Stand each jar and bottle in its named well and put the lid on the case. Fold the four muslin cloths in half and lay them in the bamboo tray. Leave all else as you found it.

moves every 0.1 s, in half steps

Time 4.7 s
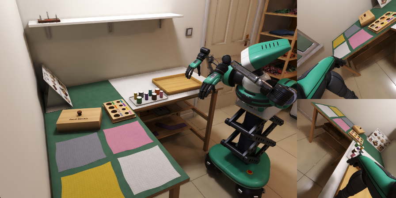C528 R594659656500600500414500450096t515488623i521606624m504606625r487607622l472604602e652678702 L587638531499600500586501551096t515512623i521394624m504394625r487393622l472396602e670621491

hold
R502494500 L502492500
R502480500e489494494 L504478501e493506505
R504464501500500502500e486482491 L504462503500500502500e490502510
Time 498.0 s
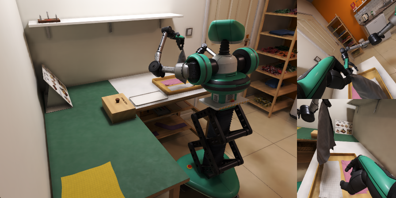C528 R597656712485588454401486507017t515524624i515570625m507544574r490540566l478539560e674645671 L567606678524596517423529444000t514463625i517450625m506455563r489457556l478458551e513625602

R494496501498498500500 L504500499500506500500
R489494502496496497500 L506500499500510500500
R487494502496496497500 L506500499500512500500
R485492501496496497500 L506500501500514500500
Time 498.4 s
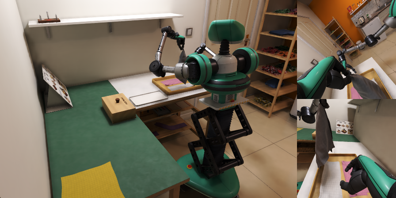C528 R595655712487587452401488505017t515524624i515570625m507544574r490540566l478539560e671643672 L568606678525596516419529449000t514463625i517450625m506455563r489457556l478458551e514625604

R484492501495496497500 L508502500500516500500
R483492503495494497500 L508502500500516500500
R483494503495494495500 L508502500500516500500
R484494501495496495500 L506502499500516500500
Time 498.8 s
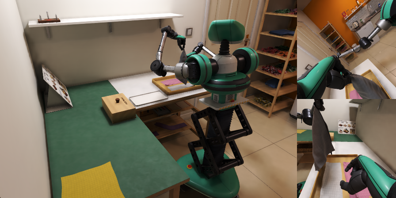C528 R592653712492585448400491501017t515524624i515570625m507544574r490540566l478539560e665639674 L570607678527596512413529460000t514463625i517450625m506455563r489457556l478458551e516624606

R482492498496496497500 L508502500500516500500
R484492497496496497500 L508500500500514500500
R485494495496496497500 L508500500500514500500
R485496493496496497500 L508502500500516500500
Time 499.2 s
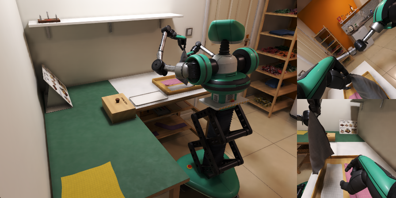C528 R588652712495583445400493498017t515524624i515570625m507544574r490540566l478539560e660636675 L572607678528596509409529470000t514462625i517450625m506455563r489457556l478458551e519624609

R484498491 L508502500500516500500
R486498491498498498500 L508502500500516500500
R488498489498498498500 L508502500500516500500
R488498487498498498500 L508502500500514500500
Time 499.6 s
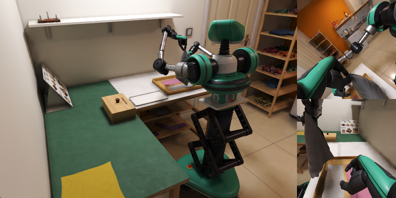C528 R586652710497583444400494497017t515524624i515570625m507544574r490540566l478539560e657635674 L573608678529596506407529479000t514462625i517450625m506455563r489457556l478458551e521623612

R486498487498498498500 L508500500500514500500e508490510
R486498487496498497500 L508500500500516500500e508488510
R488498487 L508502500500516500500
R488500487498498498500 L508502500500516500500
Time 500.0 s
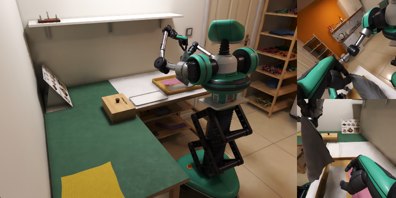C528 R583652707499582442400496496017t515524624i515570625m507544574r490540566l478539560e656634674 L575608677529596503405529490000t515463625i517450625m506455563r489457556l478458551e523621614

R488500487498498498500 L510502500500516500500
R488498487496498497500 L508502500500516500500
R488500487 L508502500500514500500
R486498487498498500500 L508500500500514500500
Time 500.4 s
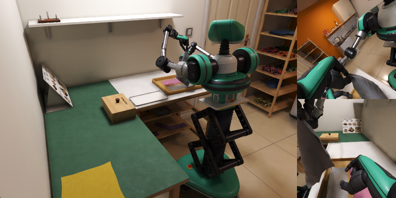C528 R580652704501581441400498494017t515524624i515570625m507544574r490540566l478539560e654634674 L577609677529596499404529502000t515463625i517450625m506455563r489457556l478458551e526620617

R487500485498498498500 L508500500500516500500
R489498485498498498500e498494502 L508502500500516500500
R488500487498498498500e500492502 L508502500500516500500e509484508
R488498489498498500500e498492502 L508500500500514500500e505480507
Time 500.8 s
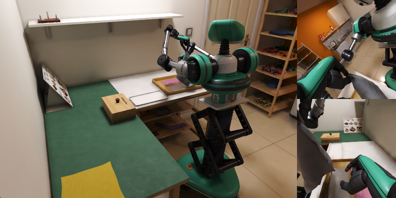C528 R578652702504580440400499493017t515524624i515570625m507544574r490540566l478539560e653633674 L579609677529596496405529513000t515463625i517450625m506455563r489457556l478458551e529618619

R488498487496498499500e496494501 L506500499500512502500e505482505
R492498490e500494502 L506502499500510500500
R493500493e500496502 L504500501500508500500e504488503
Re500498502 Le500490500
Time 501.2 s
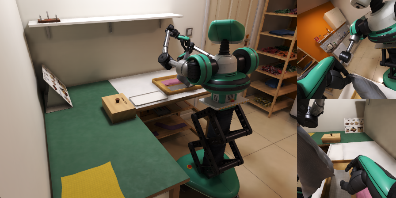C528 R576652700505579439400499492017t515524624i515570625m507544574r490540566l478539560e652632674 L580609677528596494406529519000t515463625i517450625m506455563r489457556l478458551e530615620

L502498500500502500500
hold
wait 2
L500500498
hold
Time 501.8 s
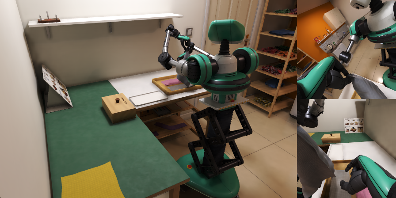C528 R576652700504579439400499492017t515524624i515570625m507544574r490540566l478539560e652632674 L580609677528596494406529520000t515463625i517450625m506455563r489457556l478458551e530614620

R502500498
R503502495
R506506491
R508508489
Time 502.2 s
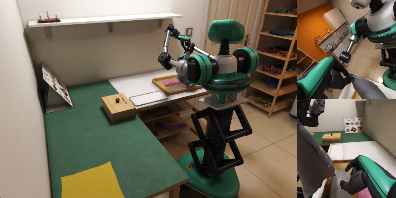C528 R576653698504579439400499492017t515524624i515570625m507544574r490540566l478539560e654634674 L580610677529596494406529520000t515463625i517450625m506455563r489457556l478458551e530614620

R509510487
R507510487
R507510487
R509508486
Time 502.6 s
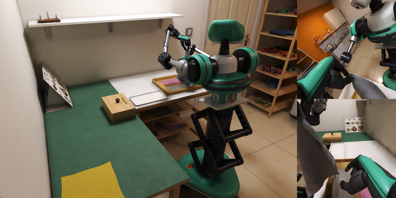C528 R578655696504579439400499492017t515524624i515570625m507544574r490540566l478539560e657638673 L580610677529596494406529520000t515463625i517450625m506455563r489457556l478458551e530614620

R509506484
R508504483
R506500483
R504496482
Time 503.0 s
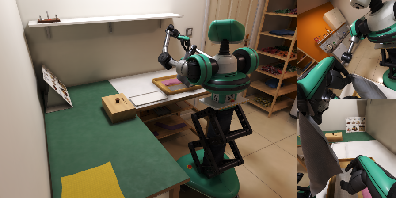C528 R579655692504579439400499492017t515524624i515570625m507544574r490540566l478539560e660641672 L580610677529596493406529520000t515463625i517450625m506455563r489457556l478458551e530614620

R502494482
R502494482
R501494484
R503494486
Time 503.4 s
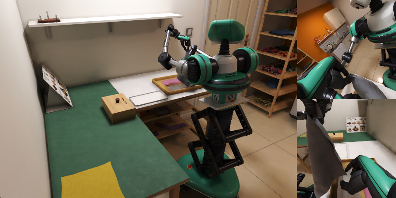C528 R580655689504579439400500492017t515524624i515570625m507544574r490540566l478539560e662643672 L580610677529596494406529520000t515463625i517450625m506455563r489457556l478458551e530614620

R502496490
R501498494
hold
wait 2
R500496498
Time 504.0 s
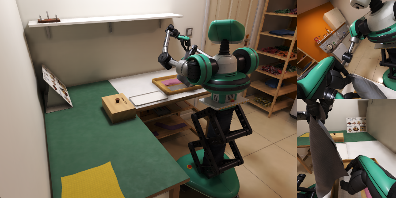C528 R580654688504579439400500492017t515524624i515570625m507544574r490540566l478539560e663643672 L580610677528596494406529520000t515463625i517450625m506455563r489457556l478458551e530614620

R499496496t500502500i500498500
Rt500504500i500496500
hold
Rt500503500i500496500
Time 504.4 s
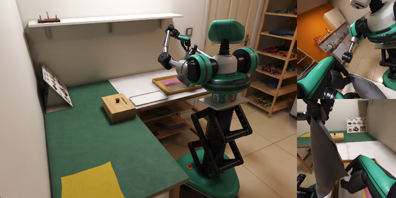C528 R580654688504579439400500492012t515528624i515566625m507544574r490540566l478539560e663643672 L580610677528596494406529520000t515463625i517450625m506455563r489457556l478458551e530614620

Rt500503500i500496500
Rt500503500i500496500
Rt500503500i500496500
Rt500503500i501496500
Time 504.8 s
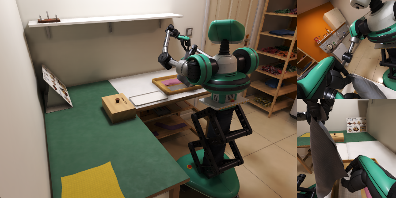C528 R580654688504579439400500492007t515531624i515562625m507544574r490540566l478539560e663643672 L580610677528596494406529520000t515463625i517450625m506455563r489457556l478458551e530614620

Rt500503500i501495500
Rt499503500i500495500
Rt500503500i500496500
Rt500503500i500495500
